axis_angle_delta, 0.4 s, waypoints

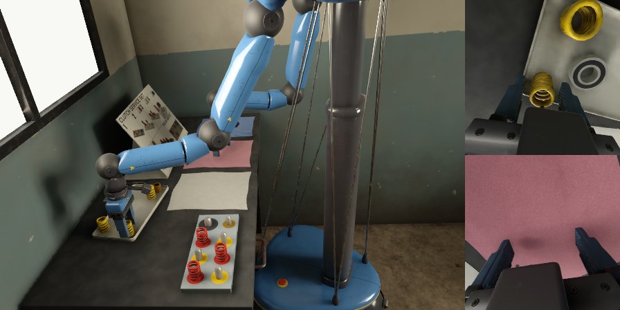R 390 10 830, 0 0 -100, 0 -100 0, 94. L 426 581 833, 0 0 -100, 37 -93 0, 52. Base. Camera -333 1206 1545, 43 -77 -48, -89 -44 -9

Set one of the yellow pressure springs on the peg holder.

right position: 0.0 0.0 0.0
left position: 0.0 0.0 0.0; rotation: -0.70 -0.34 0.63 0.6; gripper: 4.0
base: 0.0 0.0 0.0
